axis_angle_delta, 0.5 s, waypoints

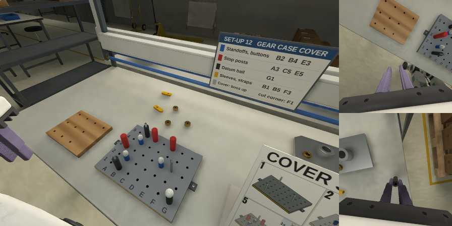R 491 -530 61, 0 0 -100, -49 -87 0, 19. L 200 470 163, 0 0 -100, 47 -88 0, 27. Base. Camera 148 30 500, 69 27 -67, 37 -93 0

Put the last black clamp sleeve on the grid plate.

right position: -2.2 17.6 5.7; rotation: 0.04 -0.11 -0.99 0.8; gripper: 0.0
left position: 0.0 0.0 0.0
base: 0.0 0.0 0.0
